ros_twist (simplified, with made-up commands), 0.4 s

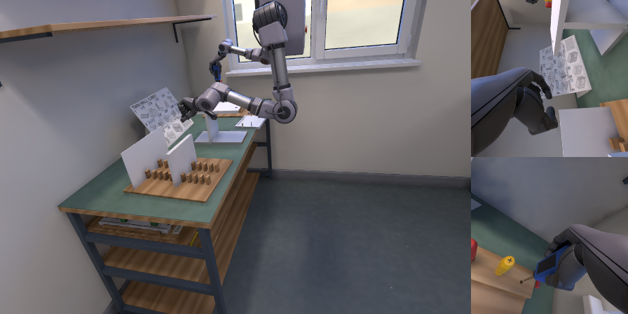R 565 -586 1072, 5 -6 -100, 99 -14 5, 33, tips 1 20 122, 22 65 125, 5 71 126, -13 75 122, -31 63 109. L 479 245 1025, 80 20 -57, -38 90 -21, 6, tips 16 -31 108, 22 -62 110, 5 -43 74, -11 -40 66, -27 -38 59. Base. Camera -113 1313 1417, 27 -84 -47, -96 -25 -11

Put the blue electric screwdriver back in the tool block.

right_twist: {linear: {x: 0.000, y: -0.005, z: -0.043}, angular: {x: 0.00, y: 0.00, z: 0.00}}
right_gripper: {position: 0.018}
right_thumb: {thumb_x: 0.000, thumb_y: 0.000, thumb_z: 0.000}
right_index: {index_x: 0.000, index_y: 0.000, index_z: 0.000}
right_middle: {middle_x: 0.000, middle_y: 0.000, middle_z: 0.000}
right_ring: {ring_x: 0.000, ring_y: 0.000, ring_z: 0.000}
right_little: {little_x: 0.000, little_y: 0.000, little_z: 0.000}
left_twist: {linear: {x: 0.000, y: 0.000, z: 0.000}, angular: {x: 0.00, y: 0.00, z: 0.00}}
left_gripper: {position: 0.007}
left_thumb: {thumb_x: 0.000, thumb_y: 0.000, thumb_z: 0.000}
left_index: {index_x: 0.000, index_y: 0.000, index_z: 0.000}
left_middle: {middle_x: 0.000, middle_y: 0.000, middle_z: 0.000}
left_ring: {ring_x: 0.000, ring_y: 0.000, ring_z: 0.000}
left_little: {little_x: 0.000, little_y: 0.000, little_z: 0.000}
cmd_vel: {linear: {x: 0.000, y: 0.000}, angular: {z: 0.000}}
